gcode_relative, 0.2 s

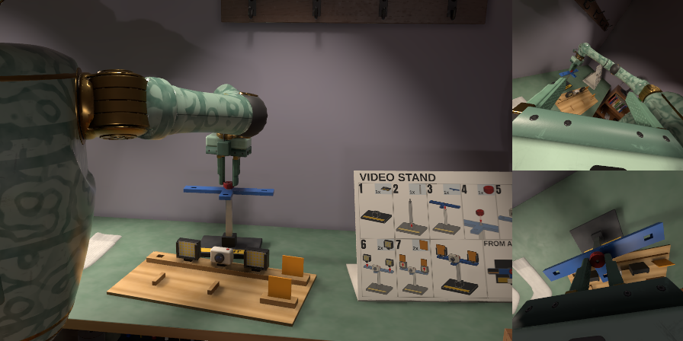R 531 -483 198, 0 1 -100, -46 -89 -1, 27. L 407 83 486, 3 -99 -10, -92 -7 39, 110. Camera -889 -308 626, 95 -17 -27, -17 -99 1

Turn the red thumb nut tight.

T1 G91 G1 X0.0 Y-0.1 Z0.0 A0.2 B0.2 C-22.7 S22.8
T2 G91 G1 X0.0 Y-0.1 Z0.0
